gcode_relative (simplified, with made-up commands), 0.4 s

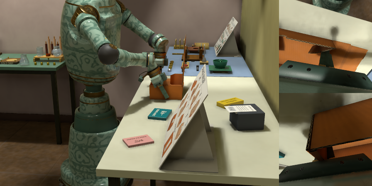R 475 -176 23, 46 5 -89, -12 99 0, 9. L 391 41 53, -1 1 -100, -13 99 1, 0. Base. Camera 855 -2000 610, -26 92 -29, 96 27 -2

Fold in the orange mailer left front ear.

T1 G91 G1 X0.0 Y0.0 Z0.0 A0.0 B0.0 C0.0 S0.0
T2 G91 G1 X-7.1 Y-11.2 Z41.7 A0.1 B-1.1 C0.0 S0.3
